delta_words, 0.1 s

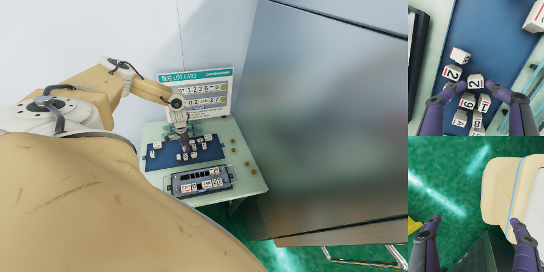R 211 927 -297, 0 100 0, -73 0 68, 126, tips 0 -74 146, 0 74 147. L -109 628 439, 0 100 0, -57 0 82, 35, tips 0 26 146, 0 -26 147. Base. Head 43 50. Camera 1523, 0 77 64, 100 0 0

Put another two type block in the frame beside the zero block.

Rt500500500i500500500 L down 7 close 9t500496499i500505499 B500500500
